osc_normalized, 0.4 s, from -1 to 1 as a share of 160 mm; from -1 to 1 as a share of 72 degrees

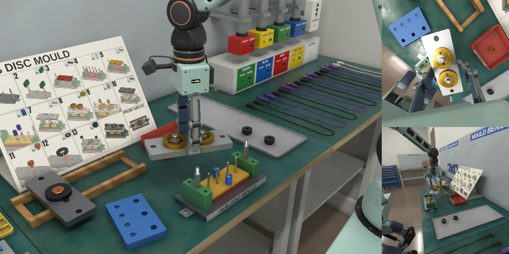R 472 37 128, 0 1 -100, 84 -55 0, 69. Base. Camera -21 633 561, 56 -69 -46, -77 -63 0

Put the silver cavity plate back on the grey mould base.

[-0.400, -0.128, 0.073, 0.002, -0.001, 0.322, 0.14, 0.000, 0.000, 0.000]
